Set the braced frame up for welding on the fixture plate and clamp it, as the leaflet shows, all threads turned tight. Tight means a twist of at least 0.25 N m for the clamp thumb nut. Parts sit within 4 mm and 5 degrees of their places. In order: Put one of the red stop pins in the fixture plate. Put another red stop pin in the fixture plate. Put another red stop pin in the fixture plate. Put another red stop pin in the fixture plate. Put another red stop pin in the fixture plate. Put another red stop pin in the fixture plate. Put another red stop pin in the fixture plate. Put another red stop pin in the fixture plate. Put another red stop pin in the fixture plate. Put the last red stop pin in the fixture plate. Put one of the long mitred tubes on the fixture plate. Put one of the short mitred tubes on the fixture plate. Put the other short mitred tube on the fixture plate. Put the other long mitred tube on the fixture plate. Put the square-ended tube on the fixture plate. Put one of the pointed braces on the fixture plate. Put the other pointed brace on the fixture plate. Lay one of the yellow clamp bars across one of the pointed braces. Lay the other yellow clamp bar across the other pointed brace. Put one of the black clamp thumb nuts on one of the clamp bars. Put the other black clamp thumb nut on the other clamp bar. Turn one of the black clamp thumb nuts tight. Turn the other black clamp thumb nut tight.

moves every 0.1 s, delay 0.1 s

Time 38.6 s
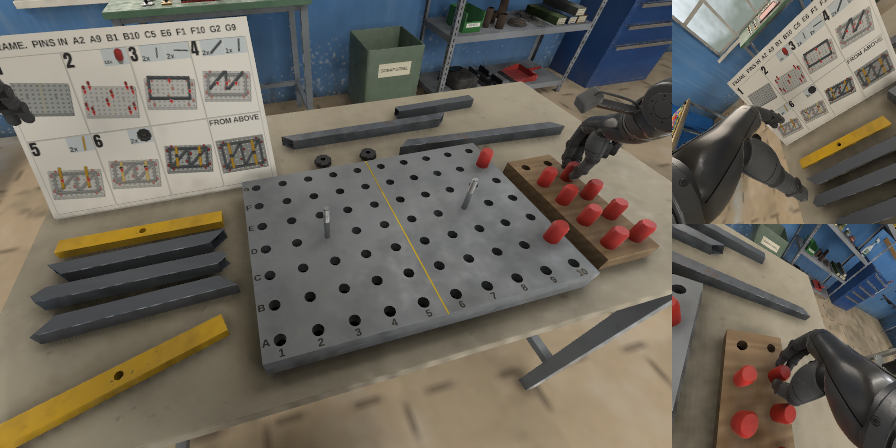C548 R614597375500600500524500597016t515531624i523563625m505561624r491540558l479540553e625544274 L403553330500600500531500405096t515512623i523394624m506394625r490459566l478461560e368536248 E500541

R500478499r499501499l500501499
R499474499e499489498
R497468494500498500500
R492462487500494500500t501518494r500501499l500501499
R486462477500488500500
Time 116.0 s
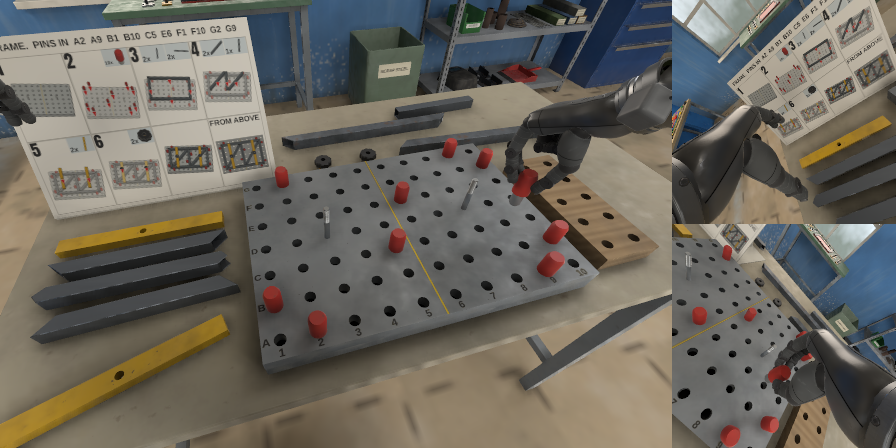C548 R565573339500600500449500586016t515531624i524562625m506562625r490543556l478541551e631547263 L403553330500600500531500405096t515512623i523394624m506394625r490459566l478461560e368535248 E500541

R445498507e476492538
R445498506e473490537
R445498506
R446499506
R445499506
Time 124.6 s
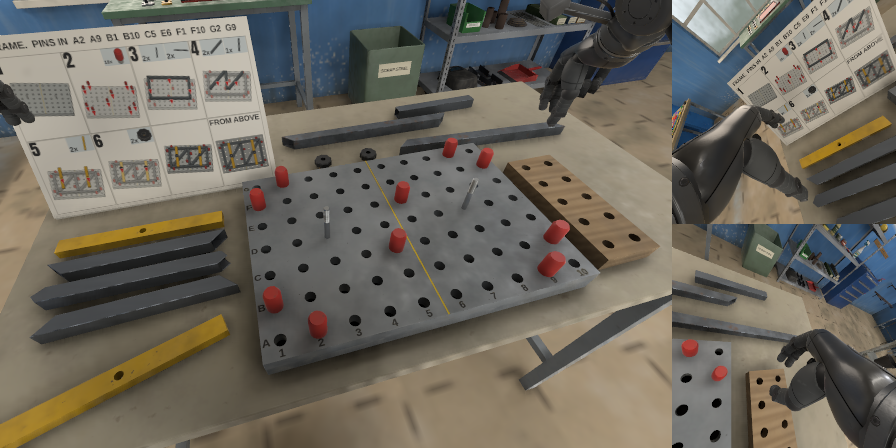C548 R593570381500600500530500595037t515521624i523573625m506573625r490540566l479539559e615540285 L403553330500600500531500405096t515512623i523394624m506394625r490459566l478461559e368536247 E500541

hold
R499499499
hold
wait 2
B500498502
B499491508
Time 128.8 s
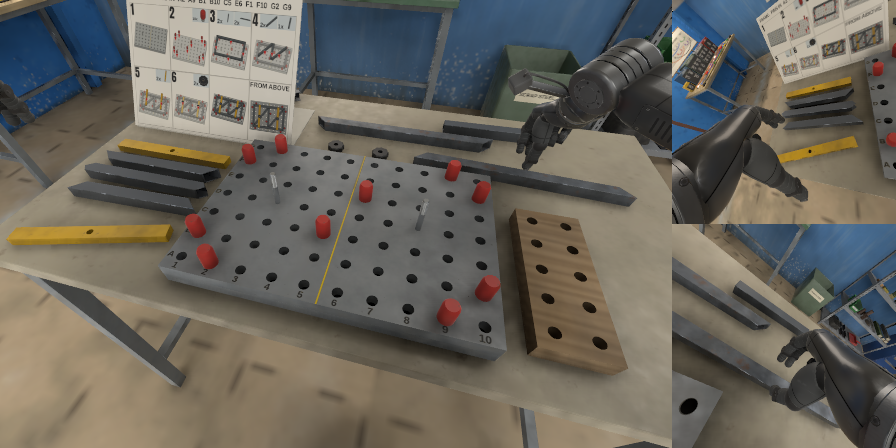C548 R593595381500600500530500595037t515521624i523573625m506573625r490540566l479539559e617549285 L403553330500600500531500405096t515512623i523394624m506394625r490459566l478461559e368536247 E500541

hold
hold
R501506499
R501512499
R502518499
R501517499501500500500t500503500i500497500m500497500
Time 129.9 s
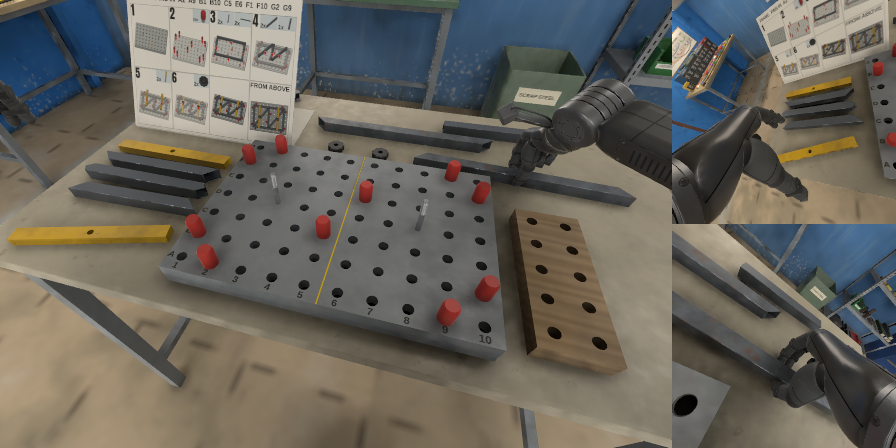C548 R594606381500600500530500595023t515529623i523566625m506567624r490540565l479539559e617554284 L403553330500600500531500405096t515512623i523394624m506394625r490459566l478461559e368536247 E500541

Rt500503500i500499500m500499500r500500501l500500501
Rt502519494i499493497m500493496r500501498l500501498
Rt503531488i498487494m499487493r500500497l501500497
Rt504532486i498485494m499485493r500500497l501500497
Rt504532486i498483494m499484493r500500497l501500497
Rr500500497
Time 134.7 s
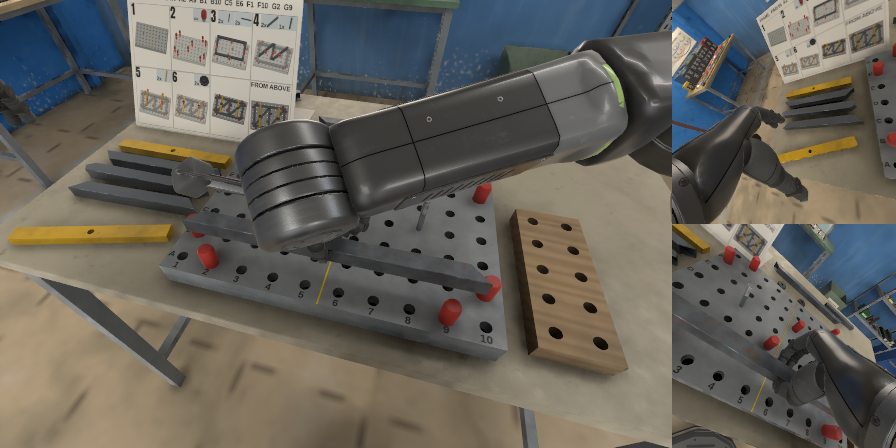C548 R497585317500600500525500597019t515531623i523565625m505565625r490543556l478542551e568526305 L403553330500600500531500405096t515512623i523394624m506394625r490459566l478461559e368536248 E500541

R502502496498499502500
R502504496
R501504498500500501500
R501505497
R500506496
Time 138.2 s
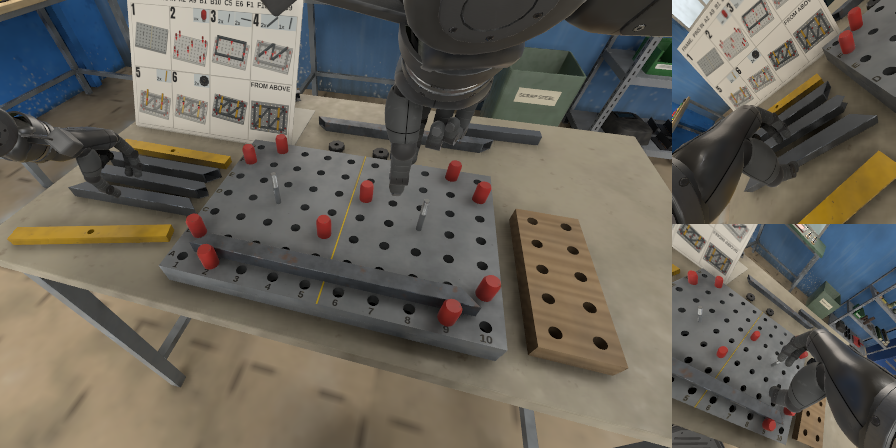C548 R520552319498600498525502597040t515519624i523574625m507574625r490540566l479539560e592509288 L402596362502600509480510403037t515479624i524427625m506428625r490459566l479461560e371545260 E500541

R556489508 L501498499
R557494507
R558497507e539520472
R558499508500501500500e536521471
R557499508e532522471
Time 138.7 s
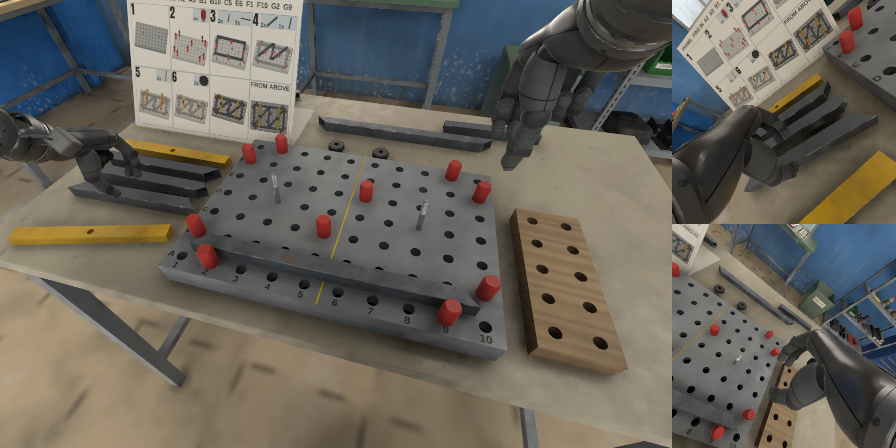C548 R548548324499600499526501597040t515519625i523574625m507574625r490540566l479539560e614517276 L402596362502600509480510403037t515479624i524427625m506428625r490459566l479461560e371545260 E500541

R557499508501501499500e529524472
R558499508e525523472
R558499508e522521472
R557500507500501500500
R555502507
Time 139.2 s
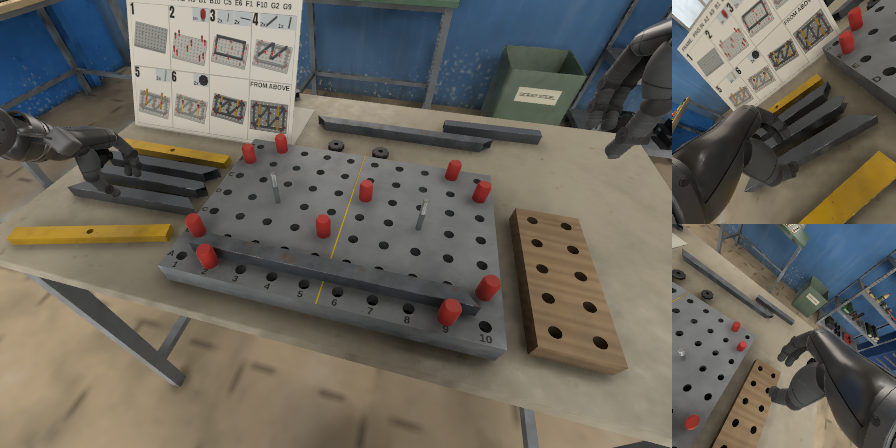C548 R577548329499600500527501596040t515519625i523574625m507574625r490540566l479539560e628529261 L402595362502600509480510403037t515479624i524427625m506428625r490459566l479461560e371546260 E500541

R550505507501501499500
R539510505501501499500
R525513503
R511510501
hold
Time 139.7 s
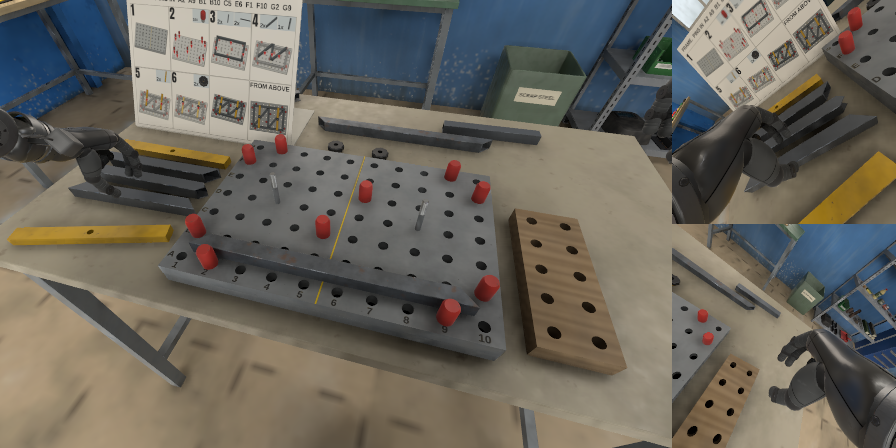C548 R597553332499600500528500596040t515519625i523574625m507574625r490540566l479539560e634538252 L402596362502600509480510403037t515479624i524427625m506428625r490459566l479461560e371545260 E500541

hold
hold
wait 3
R500499498 L499499499
hold
hold
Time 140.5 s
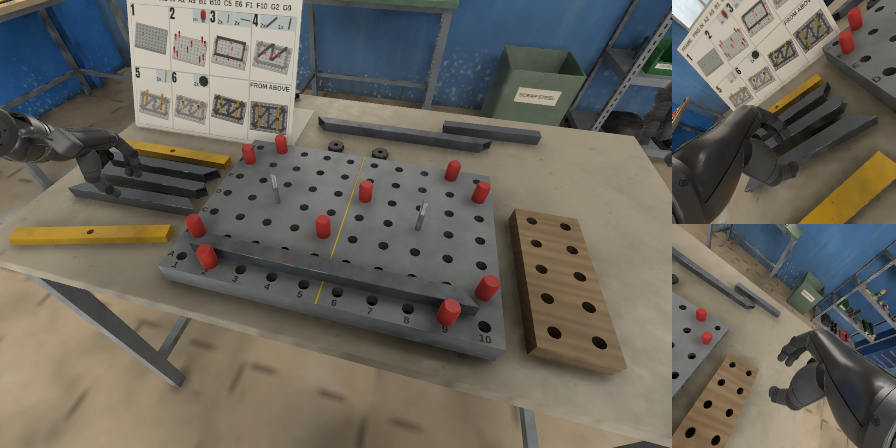C548 R597553332500600500528500596040t515519625i523574625m507574625r490540566l479539560e634539252 L402596362502600509480510403037t515479624i524427625m506428625r490459566l479461560e371546260 E500541

hold
L500505499
L499512499501501500500
L499518499
L499518499t500498500i500503500m500503500
L500517499t500492500i500508500m500505500
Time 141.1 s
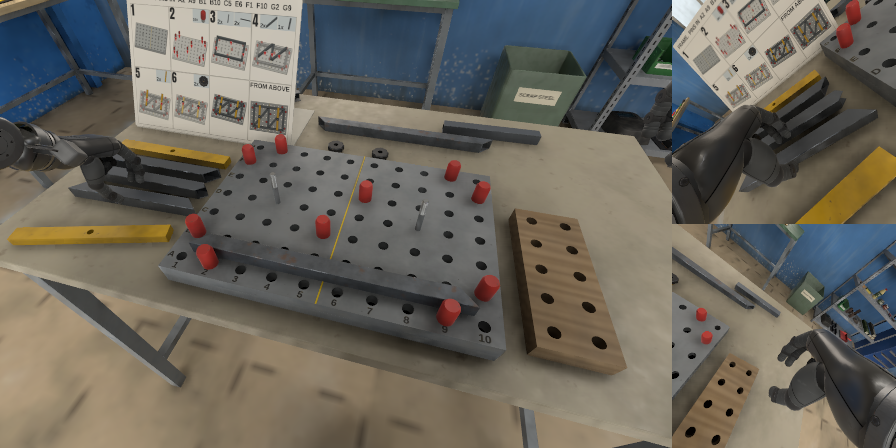C548 R597553332500600500528500596040t515519625i523574625m507574625r490540566l479539560e634539252 L402600362502599510479510403037t515479624i524427625m506428625r490459566l479461560e370547260 E500541

L500514499t500490500i500510500
L500508499t500496500i500505500m500505500
Lt500497500i500499500m500499500
L500499499t500495499i499505499m500503499l500500499
Lt502481494i498512497m500509497r500500497l500500498
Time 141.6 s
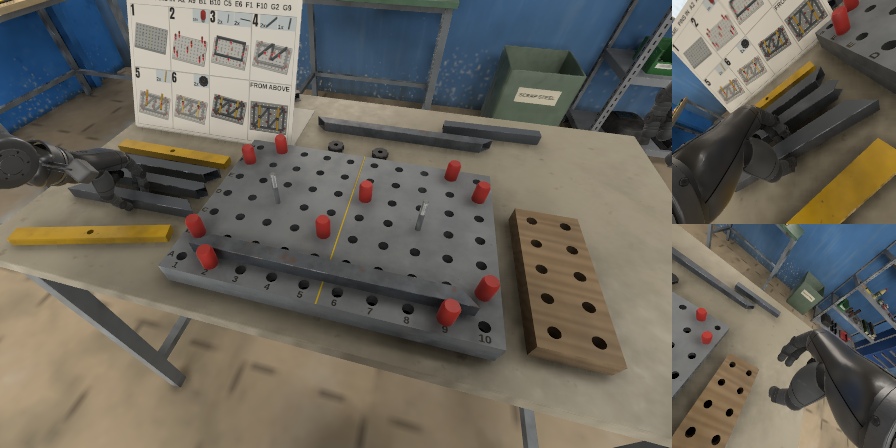C548 R597553332500600500528500596040t515519625i523574625m507574625r490540566l479539560e634539251 L402606362502599510479510403024t515472624i524433626m506432625r490459566l479461560e371549261 E500541

Lt503469487i498518494m500515494l501500497
Lt504467485i498519493m500516493r500500497
Lt504466485i498520493m499516493r500500497l501499497
Lt504467485r500500497
Lr500500497l501499498
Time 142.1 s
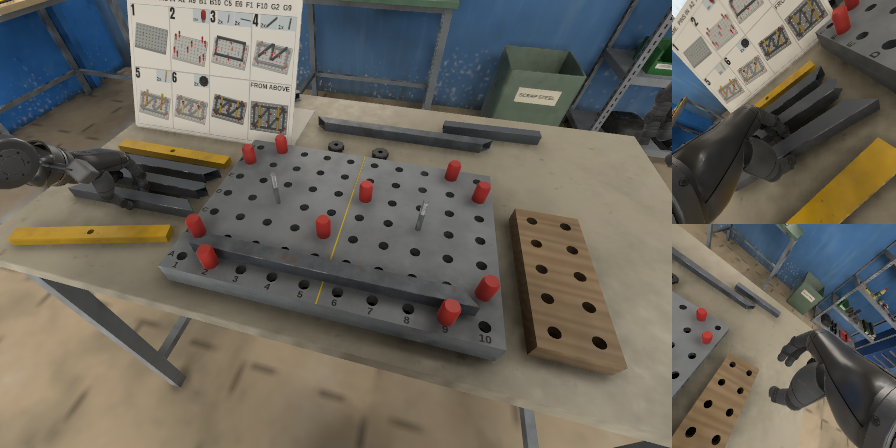C548 R597553332500600500528500596040t515519625i523574625m507574625r490540566l479539560e635539252 L402606362502599510479510403019t515469624i525435626m506435625r490460562l479460556e371549261 E500541

Lr500500497l500500498
Lt503468486i496519493l500500498
L501494499t503469487m500515494r500499497l500500498
L501485499
L502472499500502500500t504471488i497518494m500514494l500499498
R500498498 L505460499500505500500i497517494r500499499
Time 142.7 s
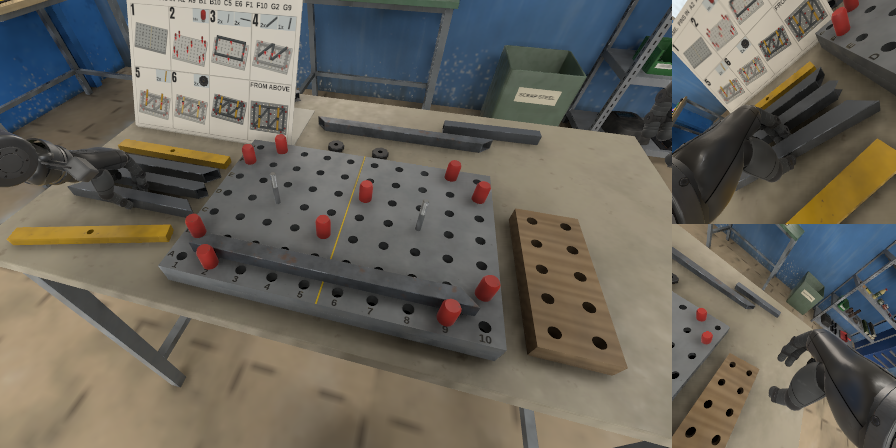C548 R597553332500600500528500596040t515519625i523574625m507574625r490540566l479539560e635539251 L402605362502600510479510403019t515469624i524436626m507435625r490459557l479460552e371548260 E500541

L511454498501509500500t503472488m499513494e501487500
L517456498501514500500t503472489r499499499l500499500
L521466497500518500500
L523475498500519500500
L522483498500519500500
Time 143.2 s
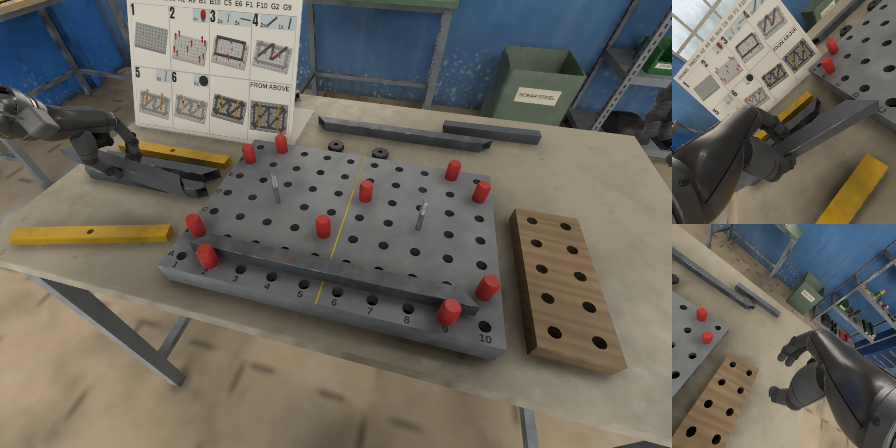C548 R597553332500600500528500596040t515519625i523574625m507574625r490540566l479539560e634539252 L408586362504599510461511408019t515469624i523435626m506435625r490458556l478458551e372544262 E500541

L522487497500519500500
L522490496500519500500
L522492497500519500500
L522494497500520500500
L522496498500520500500e511497517
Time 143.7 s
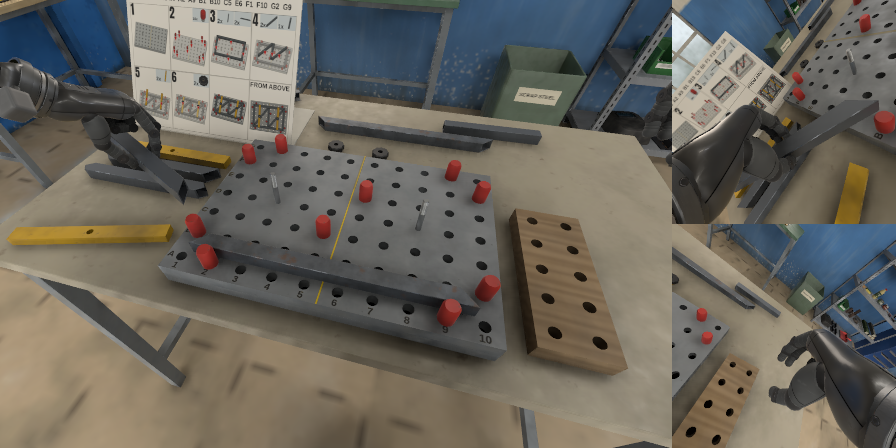C548 R597553332500600500528500596040t515519625i523574625m507574625r490540566l479539560e634538251 L419580361507599508433510427019t515470624i523436626m506435625r489458556l478458551e375543268 E500541

L522497498500519500500
L523497497500519500500
L523498497500519500500
L522498497500519500500
L522498498500519500500
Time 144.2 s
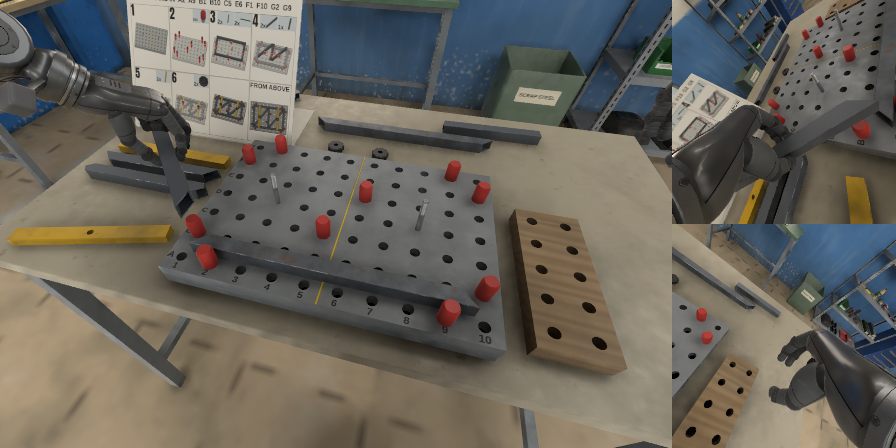C548 R597553332500600500528500596040t515519625i523574625m507574625r490540566l479539560e634539251 L431580360509600505412510454019t515470624i523436626m506435625r489458556l478458551e380543276 E500541

L522498497500519500500
L522498497500519500500
L522498497500519500500
L522498498500519500500e522498520
L523498497500519500500e523499520
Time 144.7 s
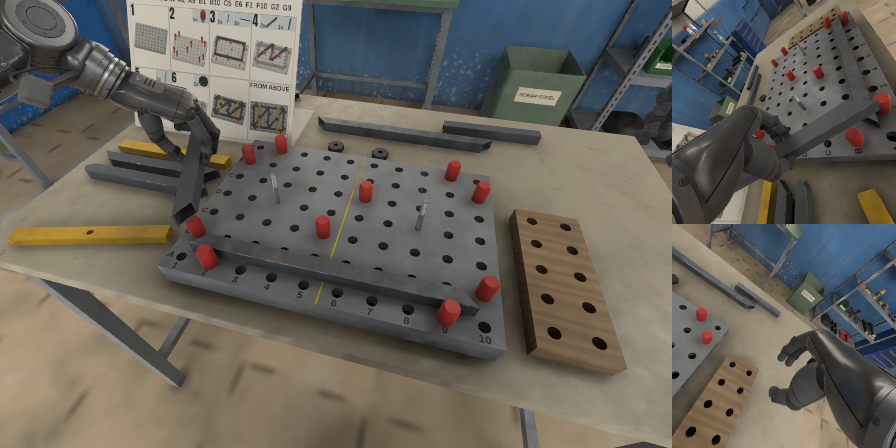C548 R597553332500600500528500596040t515519625i523574625m507574625r490540566l479539560e634539251 L442580359510600502402510486019t515470624i523436626m506435625r489458556l478458551e389545286 E500541

L522500497500519500500e525500521
L521503497500519500500e526501520
L519506498500516500500
L514511498500512500500
L508510498500507500500
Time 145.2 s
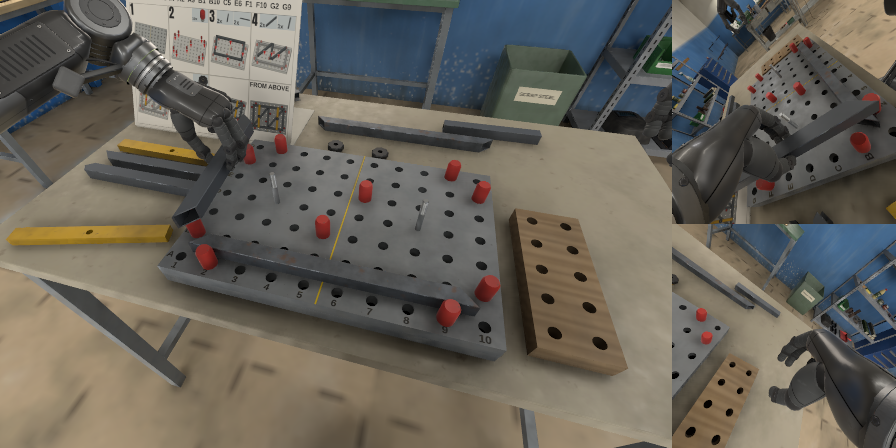C548 R597553332500600500528500596040t515519625i523574625m507574625r490540566l479539560e634538251 L453581358510599499402510518019t515470624i523436626m506435625r489458556l478458551e400545295 E500541

hold
L500499498500501500500
hold
hold
hold
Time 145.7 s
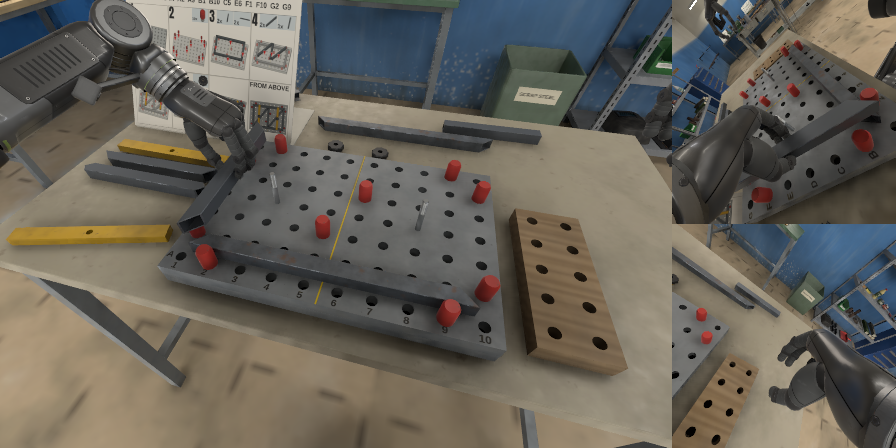C548 R597553332500600500528500596040t515519625i523574625m507574625r490540566l479539560e634539251 L455585358510600498404510525019t515470624i523436626m506435625r489458556l478458551e403546297 E500541

hold
L499498499
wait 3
L500501499499500501500
L501503500499499502500
L501505500499499502500
L500505500
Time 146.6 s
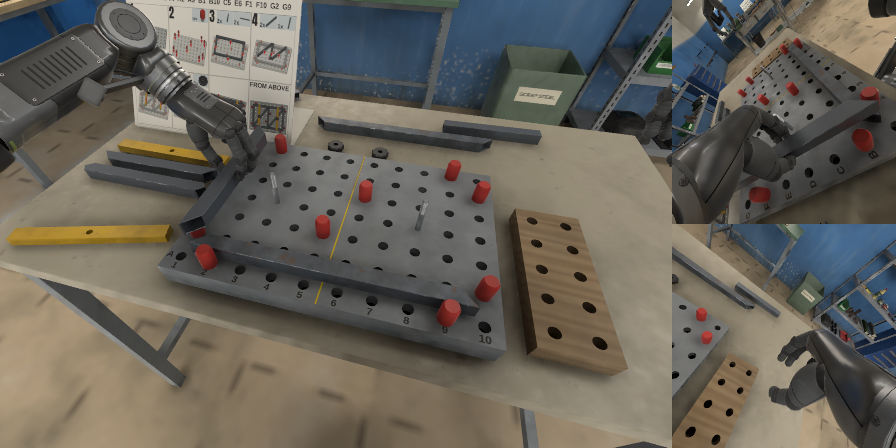C548 R597553332499600500528500596040t515519625i523574625m507574625r490540566l479539560e634539251 L456586358508600497403508524019t515470624i523436626m506435625r489458556l478458551e404546297 E500541

L497506499t503471488i499516494m499512495r500499499
L495506500
L496509500
L498512499
L499513499
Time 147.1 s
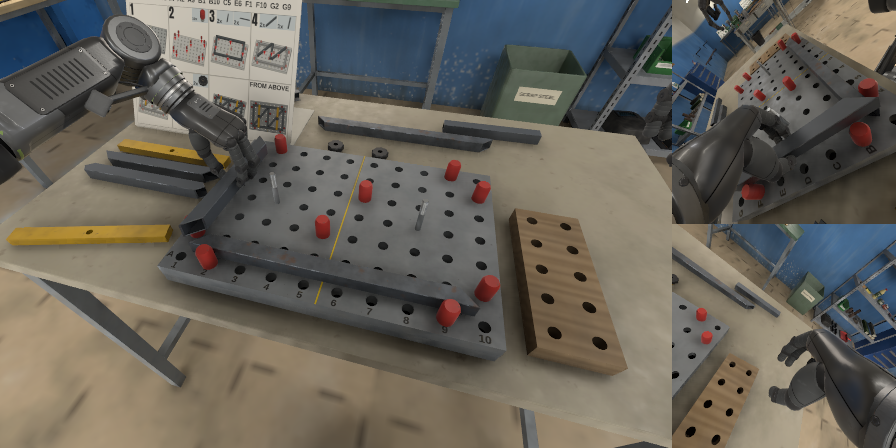C548 R597553332499600500528500596040t515519625i523574625m507574625r490540566l479539560e634539251 L455591359508600496403508524019t515469624i525436625m506435625r490457556l478458551e404548298 E500541

L498510499
L499507499
L499505499e501500500
hold
hold
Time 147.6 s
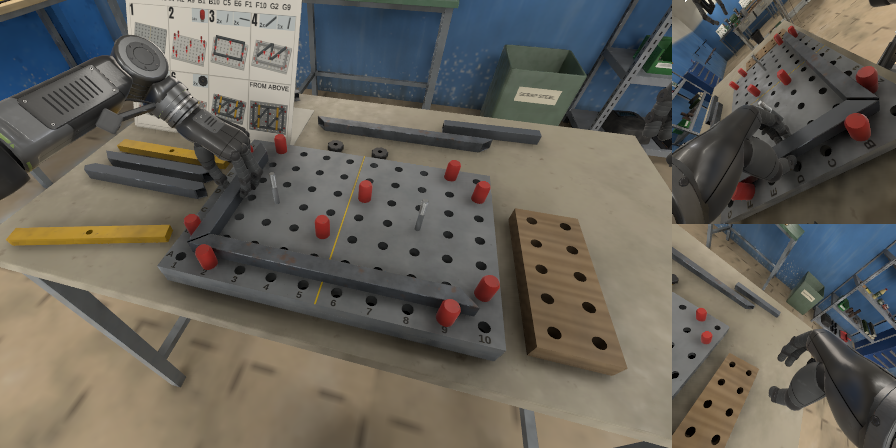C548 R597553332499600500528500596040t515519625i523574625m507574625r490540566l479539560e634539251 L455596359508600496403508524019t516469624i525436625m506435625r490457556l478458551e403551298 E500541

hold
L498500499t501484495i498508498m500507498
Lt500500501i500501500m500501500
Lt500501500i500499500m500499500
Lt500502500i500499500m500499500
L499500499t500502499i500498499m500498499
Lt500502500i500498500m500498500
Lt500506500i500495500m500494500r500502504l501502502
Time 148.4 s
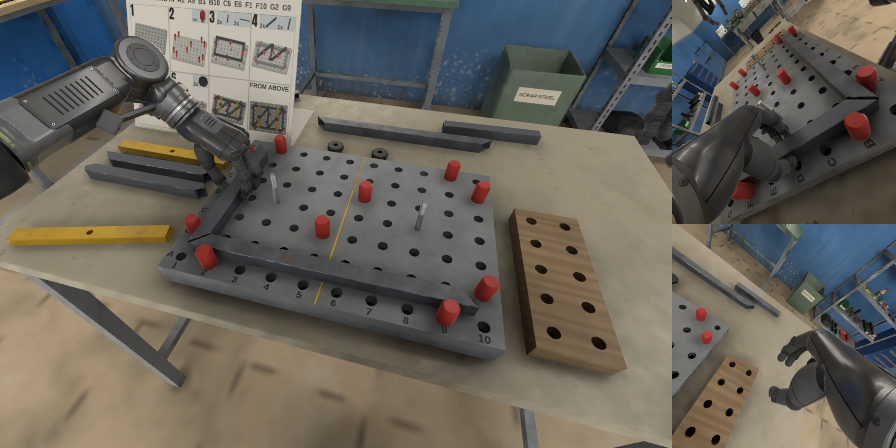C548 R597553332499600500528500596040t515519625i523574625m507574625r490540566l479539560e634539251 L455596359508600496403508524024t515472624i525433626m506432625r490457556l478458551e403551298 E500541

Li499496500r500501503l500501503
Lm500497500r500502507l501502506
Li499500500m500501500l500500504
L499494499r500500504l500500502
L499485499r500500502l500500502
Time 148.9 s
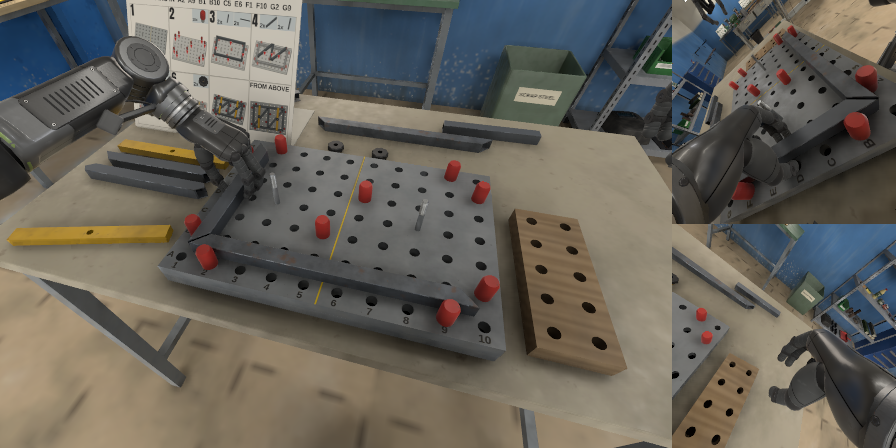C548 R597553332499600500528500596040t515519625i523574625m507574625r490540566l479539560e634539251 L455596359507600496403508524035t515478624i524428625m506427625r490459562l478460556e403551298 E500541

L498473499r500500502
L497465498500499500500
L493457499500495500500r500500502l501500501e497479496
L486454499500489500500e490476491
L479458499500484501500t500501500i500498500m500498500
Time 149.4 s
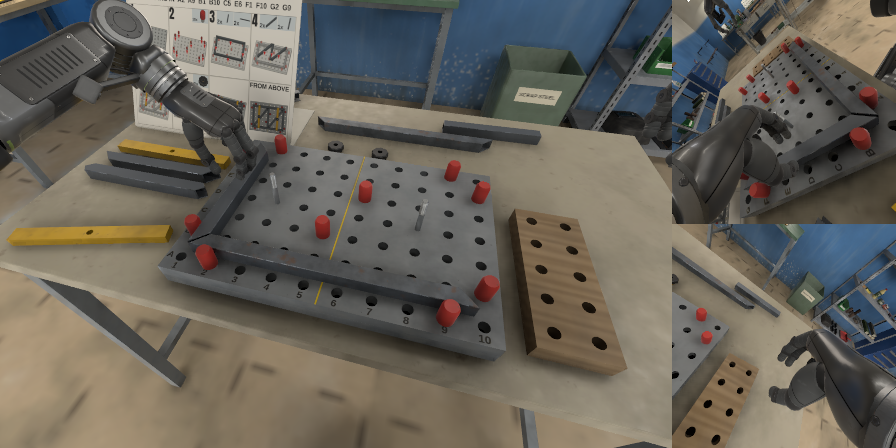C548 R597553332499600500528500596040t515519625i523574625m507574625r490540566l479539560e634539251 L454583359508600497403508521034t515478624i524429626m506429625r490459565l478460559e403545297 E500541

L475467498500482501500l500501501
L474477498500481501500
L475484499501481501500
L474488499501480501500
L475491499500481501500
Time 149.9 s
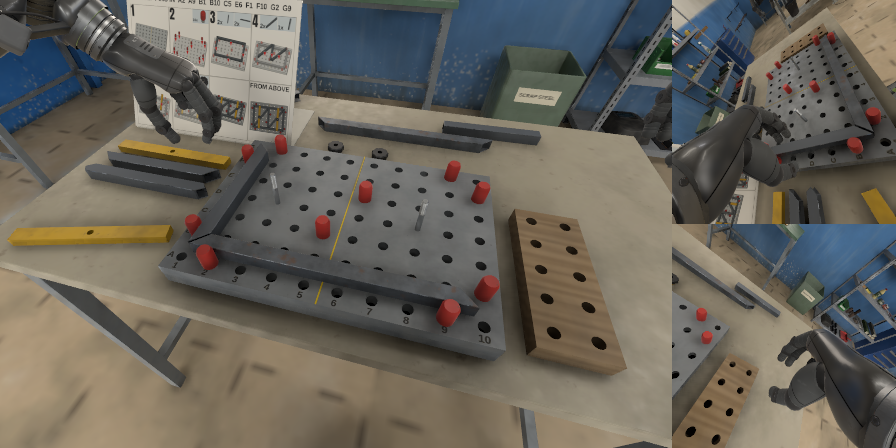C548 R597553332499600500528500596040t515519625i523574625m507574625r490540566l479539560e634539251 L442568359506600499401506490037t515479624i524427626m506427625r490459566l478461560e393538289 E500541

L475494499500481501500
L474496499500480501500e482496481
L474497499500480500500e483496480
L475498499500481501500e485498482
L475498499500481501500e487498482
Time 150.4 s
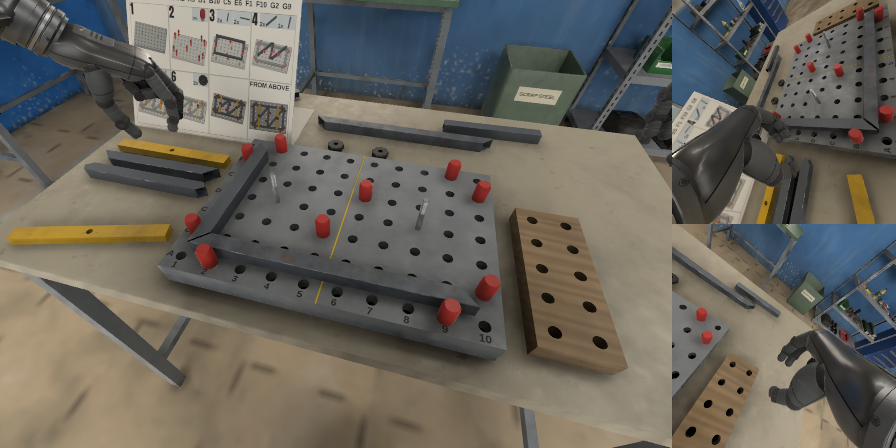C548 R597553332499600500528500596040t515519625i523574625m507574625r490540566l479539560e634538251 L429565359505600501410505457037t515479624i524427626m506427625r490459566l478461560e384536279 E500541

L475500499500481501500
L475499499500481501500
L475499499500481501500
L475498499499480501500
L475499499499480501500
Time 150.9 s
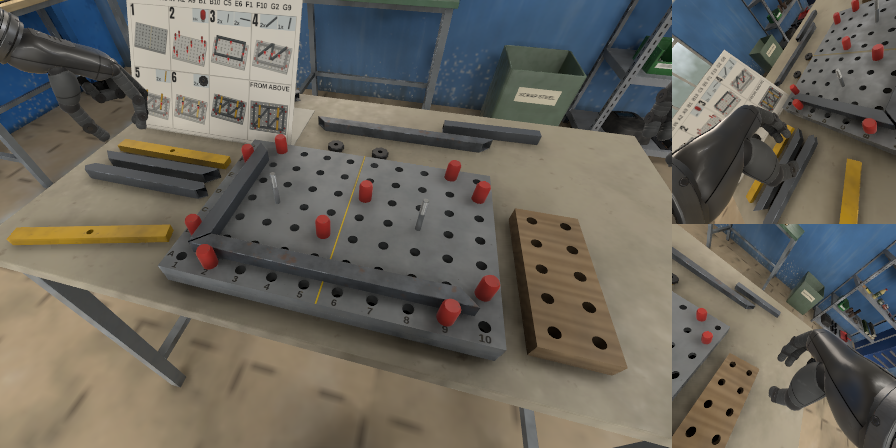C548 R597553332500600500528500596040t515519625i523574625m507574625r490540566l479539560e634539251 L416565359503600502430503429037t515479624i524427626m506427625r490459566l478461560e377536270 E500541

L475499499500481501500
L475500499500481501500
L475501499499480501500e495498490
L476503500499481501500e496496490
L479507500499484501500
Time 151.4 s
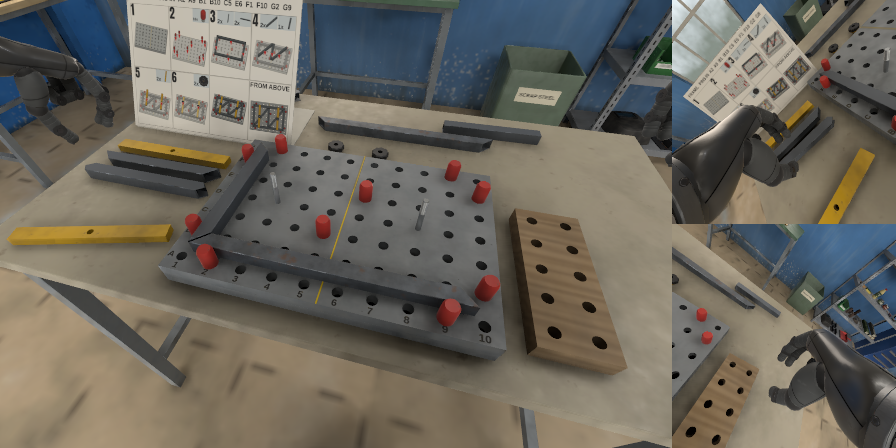C548 R597553332500600500528500596040t515519625i523574625m507574625r490540566l479539560e634538252 L404566359501600501458501409037t515479624i524427626m506427625r490459566l478461560e374536264 E500541

L484511499500488501500
L490511498500492500500
L496506499
hold
hold
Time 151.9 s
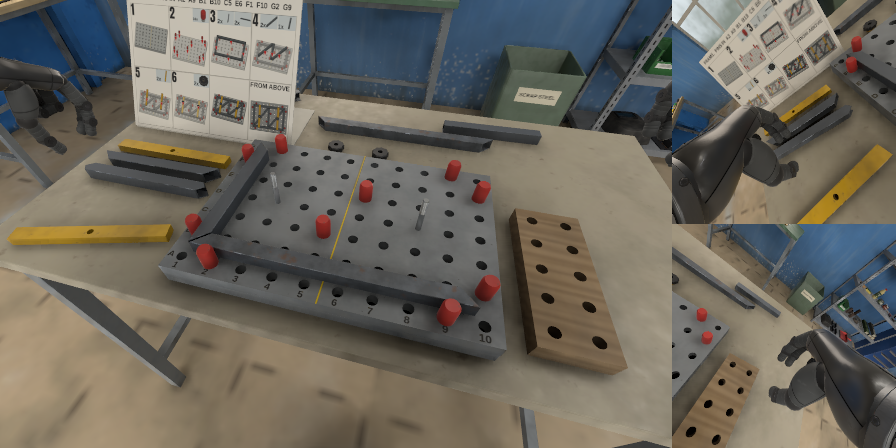C548 R597553332500600500528500596040t515519625i523574625m507574625r490540566l479539560e635538252 L396570359500600500477500403037t515479624i524427626m506427625r490459566l478461560e373537261 E500541

hold
hold
hold
B504499500
B515495500
B530491501
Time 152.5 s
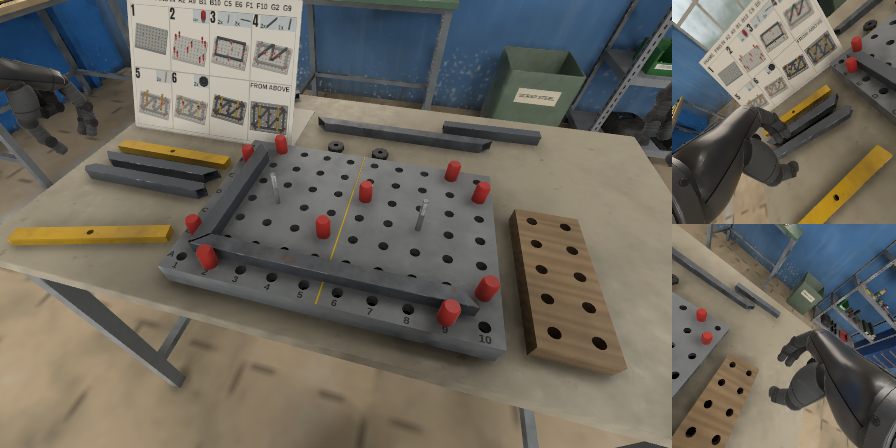C548 R597553332500600501528500596040t515519625i523574625m507574625r490540566l479539560e635539252 L397570359500600501476501403037t515479624i524427626m506427625r490459566l478461560e373537261 E500541

B543486502
B549484502
B549484501
B543487501
B530491501
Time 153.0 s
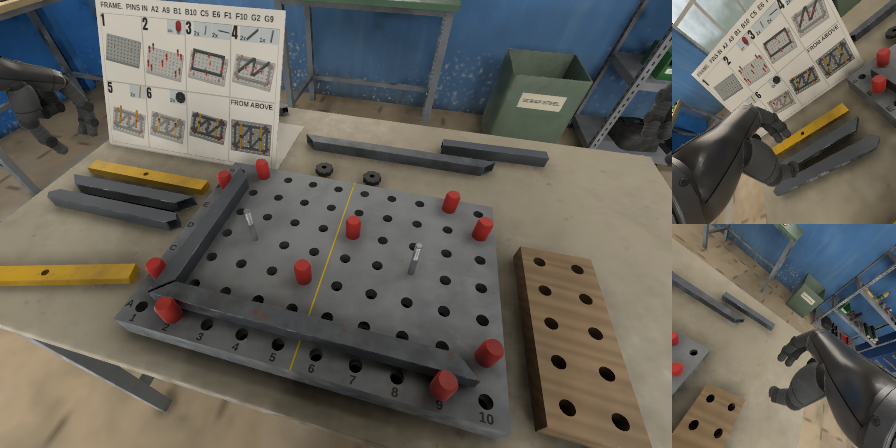C548 R597553332499600500528500596040t515519625i523574625m507574625r490540566l479539560e633538248 L396571359500600500476500403037t515479624i524427626m506427625r490459566l478461560e371536257 E500541

B513496501
hold
hold
hold
hold
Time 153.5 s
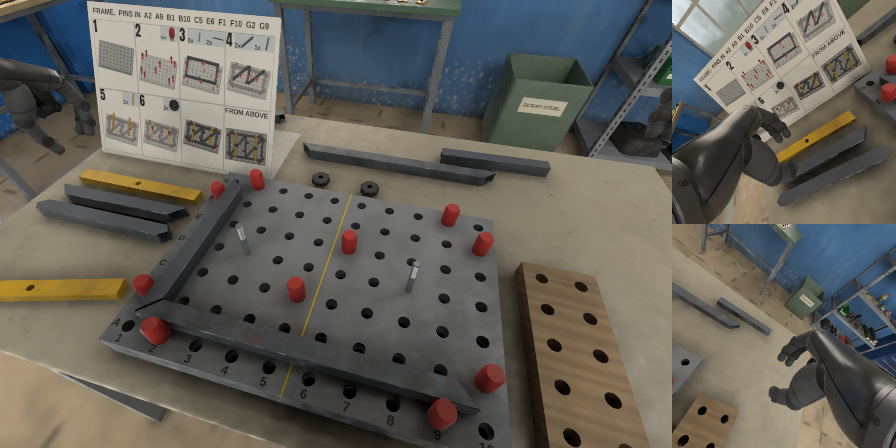C548 R597552331500600501528499596040t515519625i523574625m507574625r490540566l479539560e635539252 L396570358500600501476501403037t515479624i524427626m506427625r490459566l478461560e372537261 E500541

hold
hold
hold
hold
L500507499
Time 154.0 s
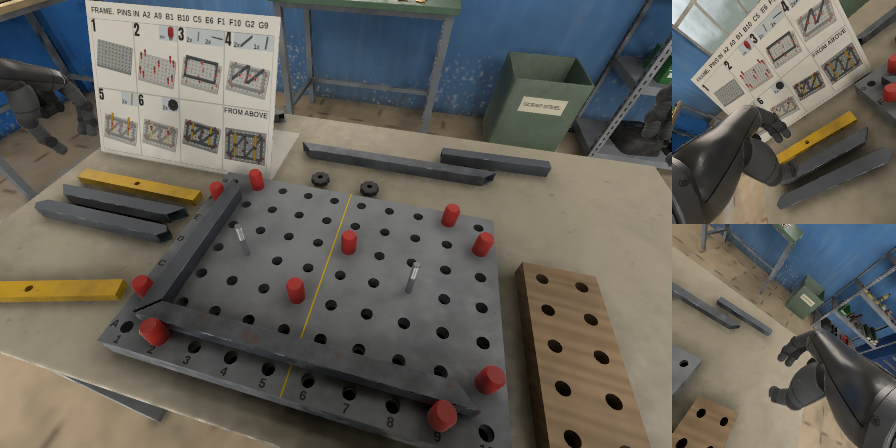C548 R597553332500600500528500596040t515519625i523574625m507574625r490540566l479539560e634538251 L396570359500600500476500403037t515479624i524427626m506427625r490459566l478461560e372537261 E500541

L501517501
R500500500 L501530501
L501537501
L501540500
L501537499
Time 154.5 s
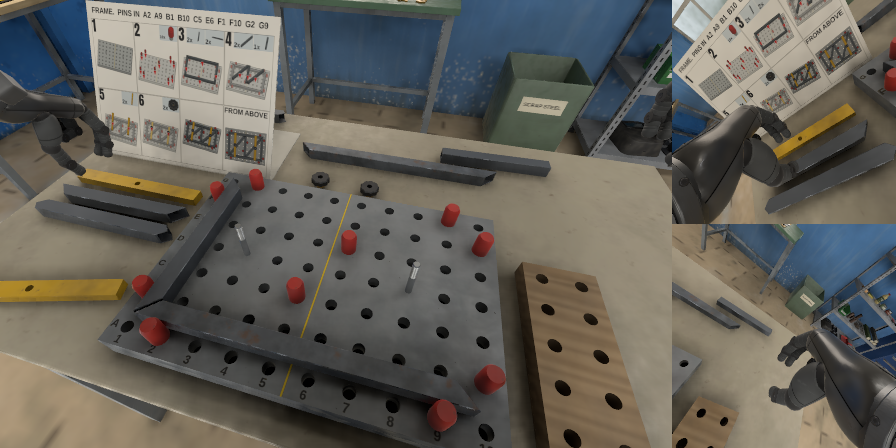C548 R597553332500600500528500596040t515519625i523574625m507574625r490540566l479539560e634539252 L397583360500600500476500403037t515479624i524427626m506427625r490459566l478461560e372540261 E500541

L500529499
L500522499e499503499
L500512499
hold
hold
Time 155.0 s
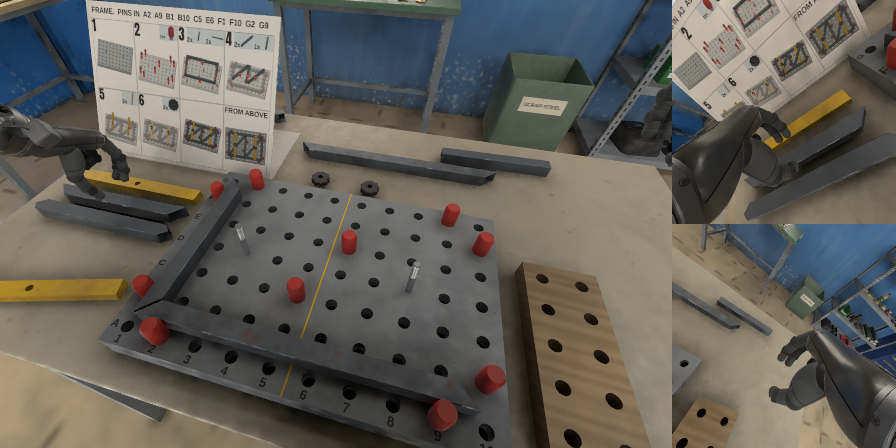C548 R597553332500600500528500596040t515519625i523574625m507574625r490540566l479539560e634539252 L397595360500600500476500403037t515479624i524427626m506427625r490459566l478461560e371544261 E500541

hold
L501506500
L501513501500500501500
L501517501
L500515501
L500513499
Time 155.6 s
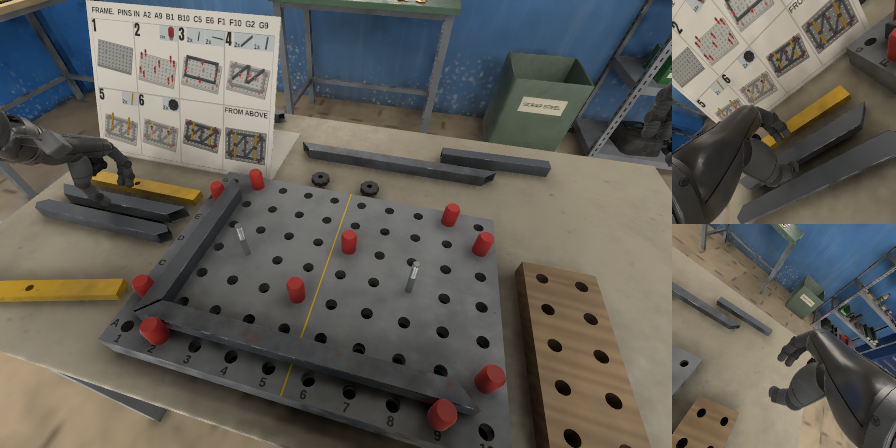C548 R597553332500600500528500596040t515519625i523574625m507574625r490540566l479539560e634538252 L397600360499600500476500403037t515479624i524427626m506427625r490459566l478461560e371545262 E500541

L500511499
L501507502
L502502507
L503499509
L503499509m500497501
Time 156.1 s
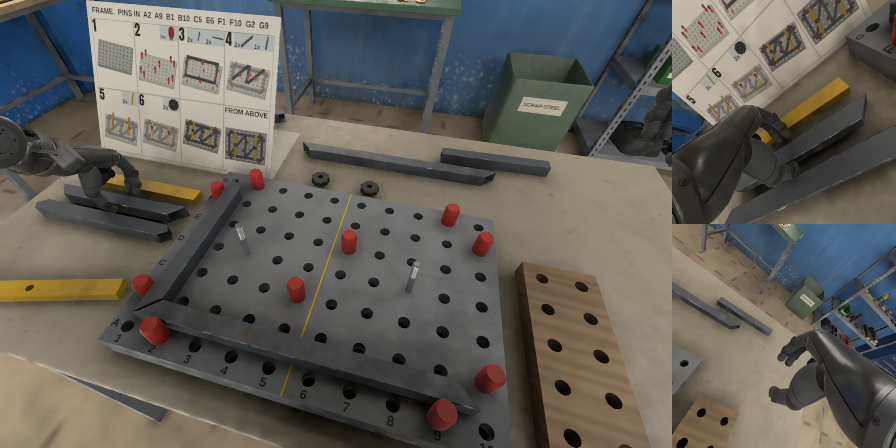C548 R597553332500600500528500596040t515519625i523574625m507574625r490540566l479539560e634538252 L397605362499600500476500403036t515480624i524427625m506430624r490459566l478461560e372546263 E500541

L502496505m500496502
L501491501
L500484499m501495502
L500479498m501498501
L500479498m500501500
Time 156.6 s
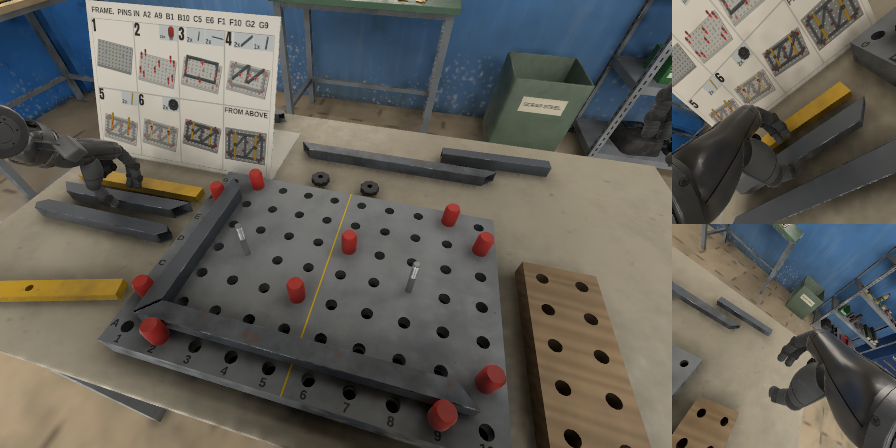C548 R597553332500600500528500596040t515519625i523574625m507574625r490540566l479539560e634538251 L398602363499600500476500403038t515480624i524427626m506426626r490459566l478461560e373546265 E500541

L500482496
L499490497e500493499
Le500496499
Lm500500499
hold
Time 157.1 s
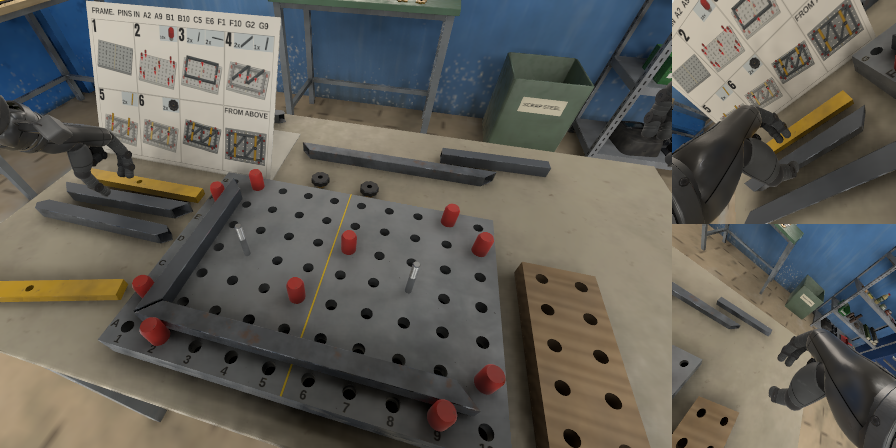C548 R597553332500600500528500596040t515519625i523574625m507574625r490540566l479539560e634538252 L398595363499600500476500403037t515479624i524427626m506427626r490459566l478461560e373543264 E500541

hold
hold
L500504495500499499500
L499511492500498499500
L498516492
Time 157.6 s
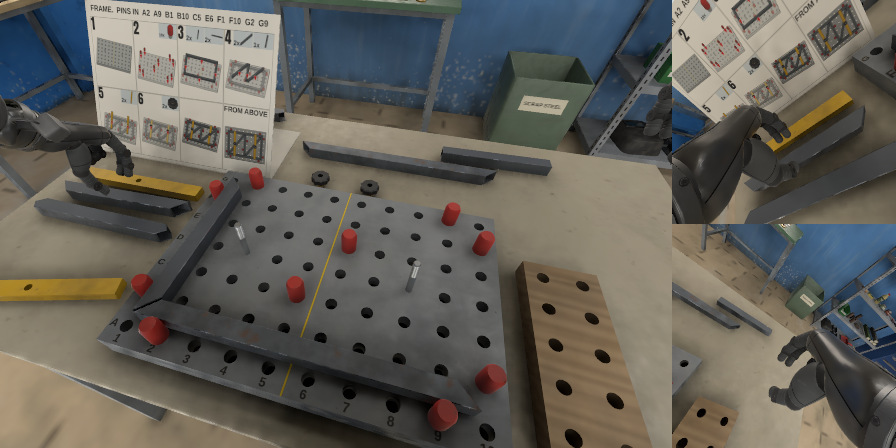C548 R597552332500600500528500596040t515519625i523574625m507574625r490540566l479539560e634538251 L398596362500600500477500403037t515479624i524427626m506427625r490459566l478461560e372543263 E500541

L499517496500499500500t500498500i500503500m500502500
L500517498t500492500i500509500m500508500
L500515499t500497500i500502500m500501500
L500508499t501487497i499506498m500505498r500500498l501499498
Lt502477492i499510496m500509496r500500497l501500497
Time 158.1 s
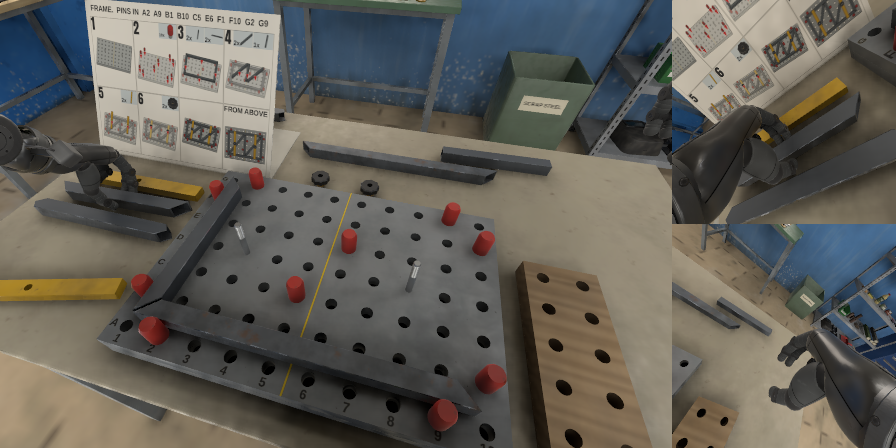C548 R597552332500600500528500596040t515519625i523574625m507574625r490540566l479539560e634538251 L397604360500600500478500402027t515474624i524432626m506432625r490459566l478461560e371546262 E500541

Lt503466486i498518494m499517493r500500497l501500497
Lt503471488i498518495r500500497l501500497
Lm499515495r500500497
Lr500500497l501499498
Lt503471487r500500497l500500498
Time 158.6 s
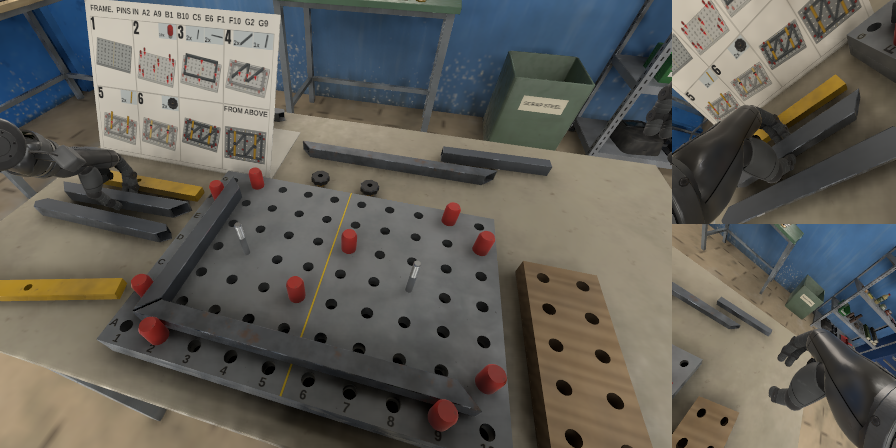C548 R597552332500600500528500596040t515519625i523574625m507574625r490540566l479539560e634538251 L398605360500600500478500402019t516468623i523434625m506434624r490459562l479461556e371546262 E500541

L500499499l500500498
Lr500499497l500500498
hold
hold
L500490499r500499498l500499499
L501479499
